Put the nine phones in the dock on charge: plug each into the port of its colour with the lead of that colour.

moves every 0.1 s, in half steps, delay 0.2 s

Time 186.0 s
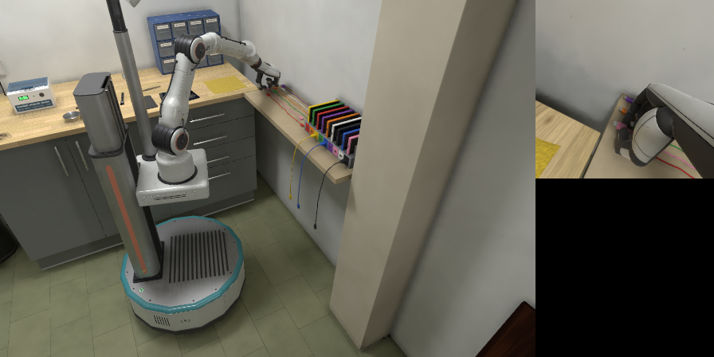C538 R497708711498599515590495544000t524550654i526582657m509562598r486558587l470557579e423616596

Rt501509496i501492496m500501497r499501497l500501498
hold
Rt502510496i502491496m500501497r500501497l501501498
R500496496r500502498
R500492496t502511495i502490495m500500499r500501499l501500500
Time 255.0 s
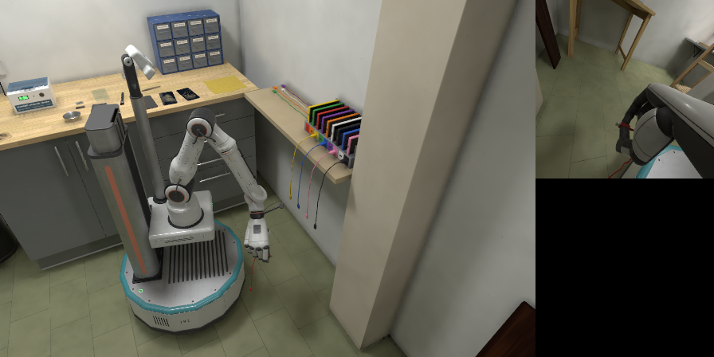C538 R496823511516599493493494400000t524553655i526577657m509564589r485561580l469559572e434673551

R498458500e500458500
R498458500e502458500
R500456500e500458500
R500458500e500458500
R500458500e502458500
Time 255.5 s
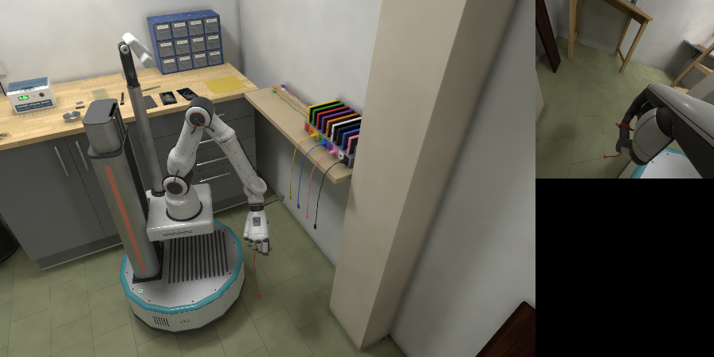C538 R496812511516599493493494400000t524553655i526577657m509564589r485561580l469559572e434661551

R500458500e500458500
R500456500e500458500
R500454500e498458500
R500458500e500460500
R498462500e502462500
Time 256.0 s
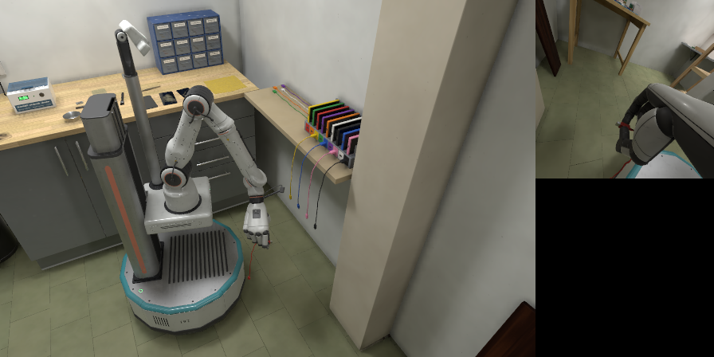C538 R496800511516599493493494400000t524553655i526577657m509564589r485561580l469559572e434650551

R498460500e500460500
R500458500e502460500
R500460498e502460500
R500460498e502460500
R498458500e500460500
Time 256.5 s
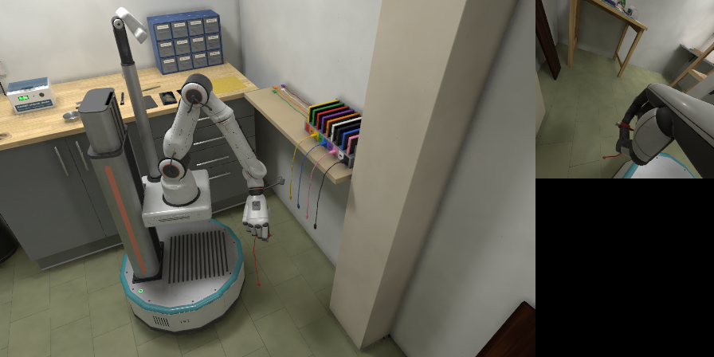C538 R496789511516599493493494400000t524553655i526577657m509564589r485561580l469559572e434639551

R498456500e498458500
R500456500e500458500
R500458500e502460500
R500458500e502460500
R498458500e500458500
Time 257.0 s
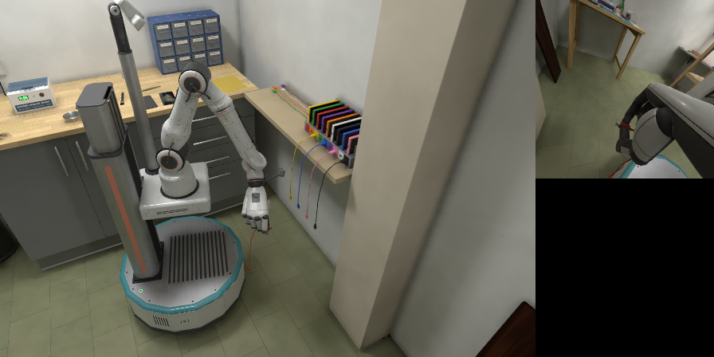C538 R496778511516599493493494400000t524553655i526577657m509564589r485561580l469559572e434628551

R498458500e502460500
R500460500e504460500
R500466500e508462499
R500472500e512466499
R498476500e508474499
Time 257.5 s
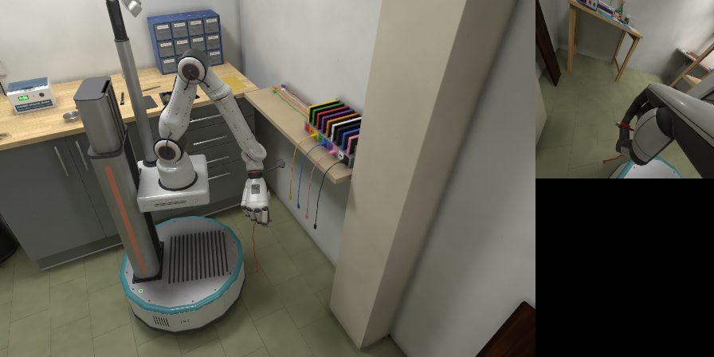C538 R496767511516599493493494400000t524553655i526577657m509564589r485561580l469559572e434616551

R500484500t504515492e502484500
hold
R500496500
hold
hold
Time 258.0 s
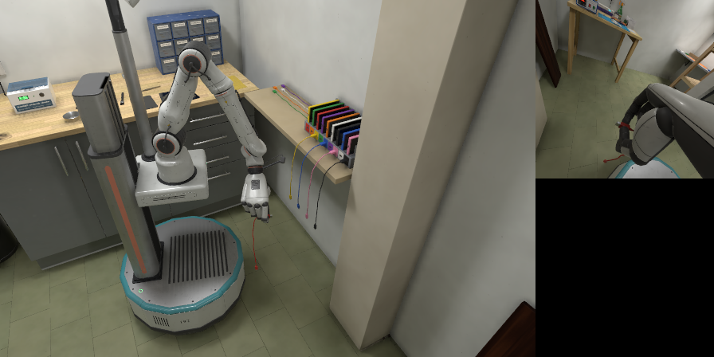C538 R497762511516599493493494400000t524553655i526577657m509564589r485561580l469559572e436611551

hold
hold
hold
hold
R500490500500498500500
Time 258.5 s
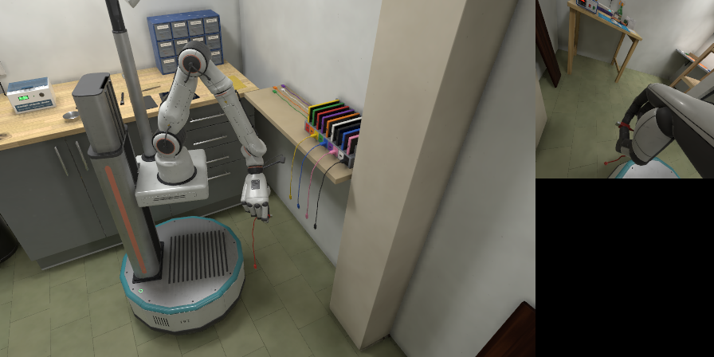C538 R496762511516599493493494400000t524553655i526577657m509564589r485561580l469559572e436611551

R500480502
R500466504500496500500
R502452506500494500500
R505434508500492502500
R507418511500490502500
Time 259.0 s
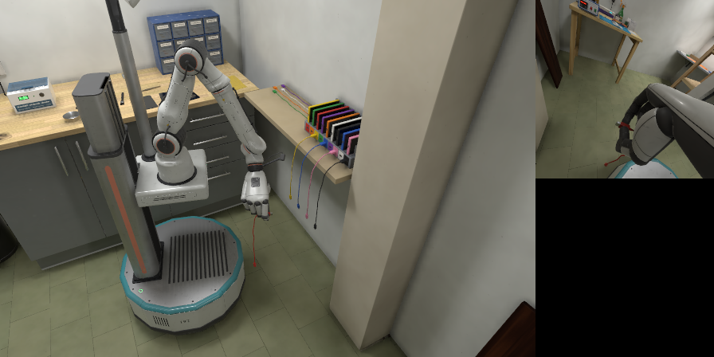C538 R497758512516599493495494400000t524553655i526577657m509564589r485561580l469559572e432609552

R509400513500488500500
R511386515502486500500
R513374517502484500500
R514368519500482502500
R516366523500482502500
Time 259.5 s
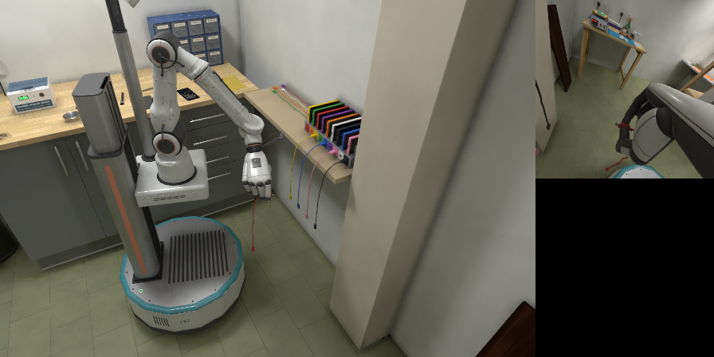C538 R499735515516599495505494400000t524553655i526577657m509564589r485561580l469559572e407603553

R518366525502484502500
R518366527502484500500
R520368528502482500500
R521368532500482502500
R523368534500482502500
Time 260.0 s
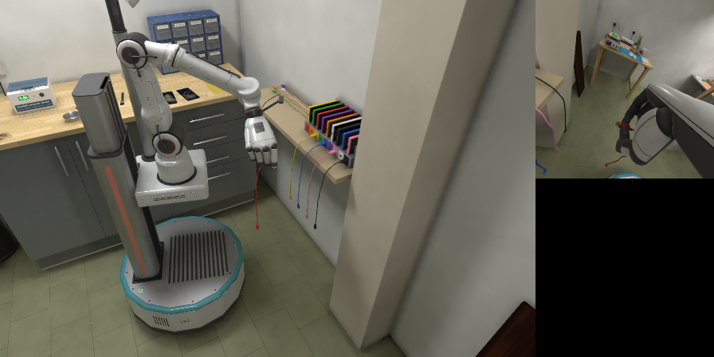C538 R503699521517599497520494402000t524553655i526577657m509564589r485561580l469559572e384604554

R523372536502484500500
R525368538502482500500
R525368538500482500500
R525372538500482500500
R524376544502482500500
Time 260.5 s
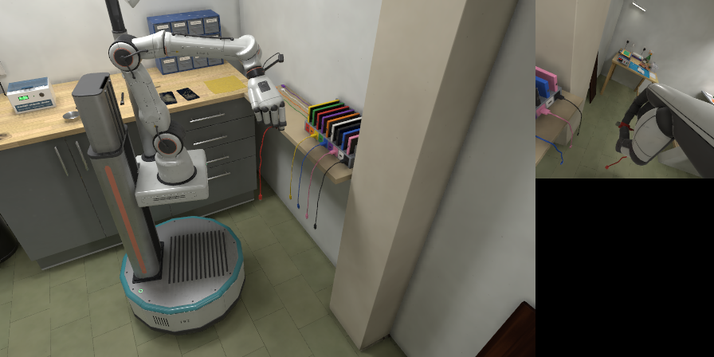C538 R508664531516599500536494407000t524553655i526577657m509564589r485561580l469559572e379605552

R522386550502480500500
R521396558502478500500
R517406567500478500500
R514418575500476500500
R511428583502474500500
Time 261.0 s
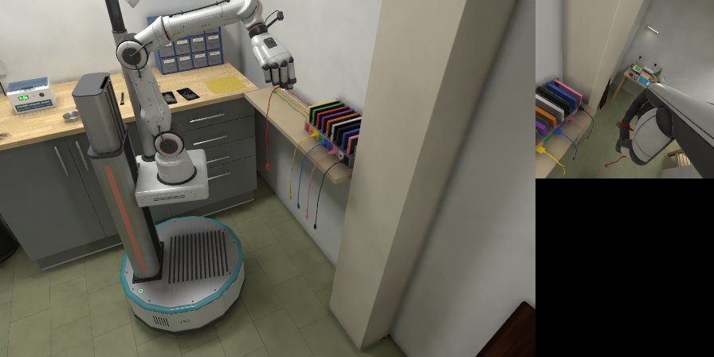C538 R513632544516599503551494414000t524553655i526577657m509564589r485561580l469559572e386604551

R509442590502472500500
R508450596502470500500
R508460600502470500500
R508466600502468500500
R508474596502466500500
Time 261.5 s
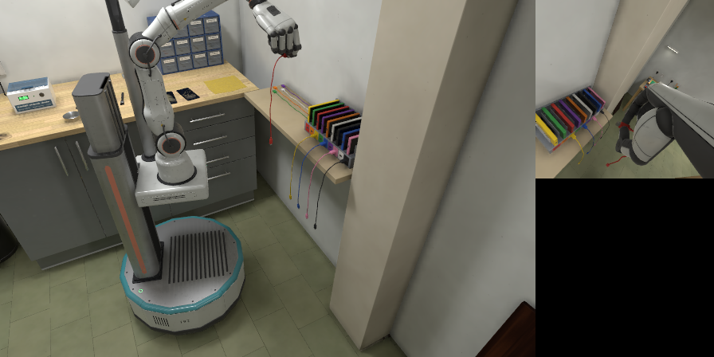C538 R515613567515599505570493429000t524553655i526577657m509564589r485561580l469559572e395603552

R507480590504468500500
R509486584504466500500t505515492i503487492
R510490579504464500500
R514496575504464500500
R514500571502464500500
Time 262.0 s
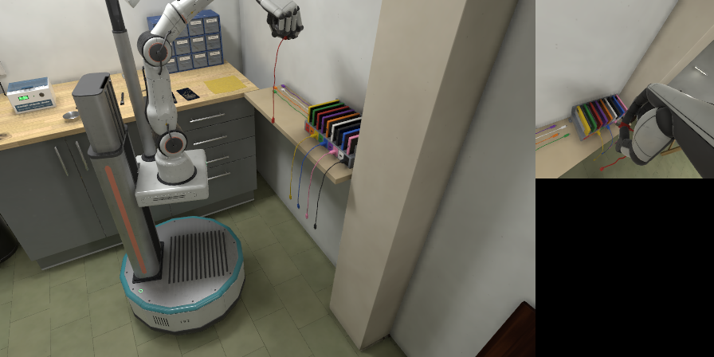C538 R516607592512599509588494453000t524553654i527577657m509564589r485561580l469559572e402603555

R514504567502464498500
R513504565504464498500
R513504561504466500500
R515504557504468500500
R512504551504472498500
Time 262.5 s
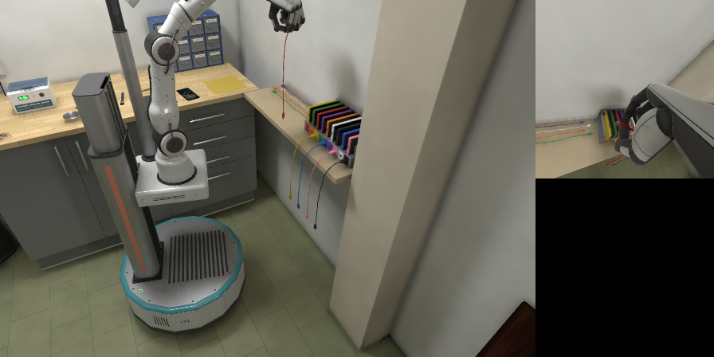C538 R519606612508599512599494485000t526553654i529577657m509564589r485561580l469559572e408603559

R509504541502478498500
R509502533502482500500
R508502527502486500500
R505502518504490500500
R501500510502494500500
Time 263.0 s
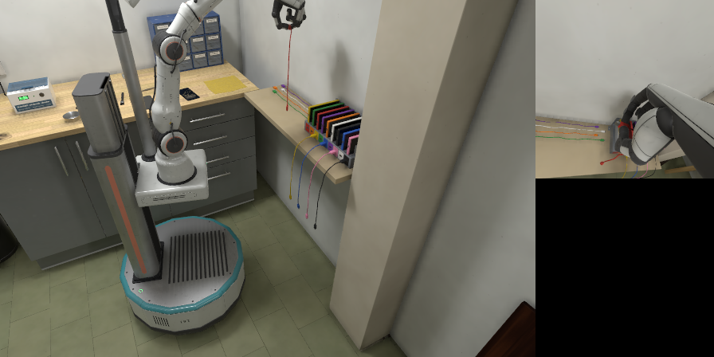C538 R521607625504599514599494510000t526553654i529577657m509564589r485561580l469559572e414604562

hold
hold
R500498496502500500500
hold
hold
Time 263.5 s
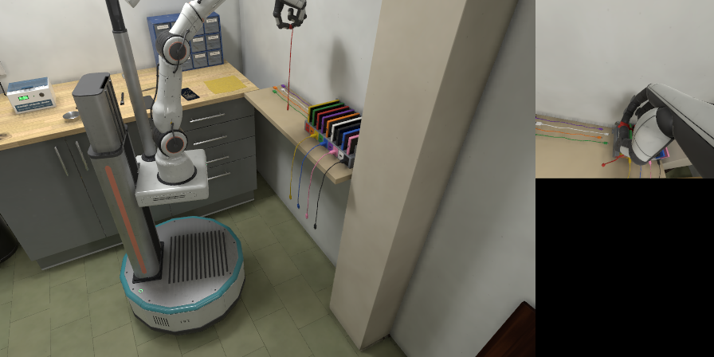C538 R522608628503599515599495515000t526553654i529577657m509564589r485561580l469559572e415605563

hold
R498498498
hold
R496498496
hold
